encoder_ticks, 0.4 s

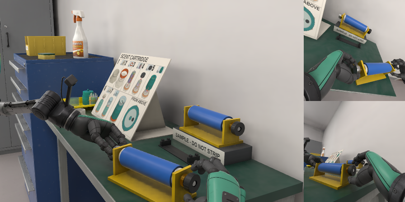R joints 7 32 32 75 137 -84 -65, 456 -407 57, 38 88 -29, 56 3 83, 43, tips 15 18 124, 23 76 125, 6 76 125, -10 41 66, -21 39 59. L joints 59 28 -74 117 16 -50 120, 455 -157 59, -4 -87 -50, -98 -5 17, 24, tips 15 -25 124, 21 -64 126, 4 -64 125, -12 -58 122, -27 -60 109. Torso joints 149. Base. Camera 5 -769 342, 67 72 -20, 73 -68 0
2129,2415,2409,2897,3609,1087,1303,43,15,18,124,23,76,125,6,76,125,-10,41,66,-21,39,59,2723,2361,1209,3384,2234,1479,3408,24,15,-25,124,21,-64,126,4,-64,125,-12,-58,122,-27,-60,109,149,0,0,2048

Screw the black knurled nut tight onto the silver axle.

2205,2383,2404,2802,3641,983,1168,44,15,18,124,23,76,125,6,76,125,-10,40,66,-21,39,59,2724,2361,1209,3384,2235,1480,3407,9,18,-54,114,20,-43,118,4,-57,122,-12,-58,122,-27,-60,109,149,0,0,2048
